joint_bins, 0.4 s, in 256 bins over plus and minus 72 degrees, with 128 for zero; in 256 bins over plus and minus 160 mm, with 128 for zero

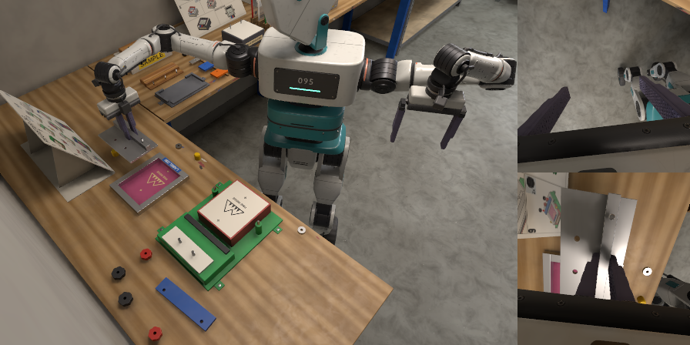R joints 82 106 -75 98 -87 97 -68, 275 -605 131, 0 0 -100, -87 49 0, 18. L joints 157 78 -117 122 123 -115 49, 280 349 290, 0 0 -100, 0 -100 0, 128. Torso joints 375. Base. Camera 1123 90 1026, -64 -17 -75, -23 97 -2

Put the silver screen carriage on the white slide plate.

126 108 134 136 127 131 156 1 128 128 128 128 128 128 128 255 128 128 128 128
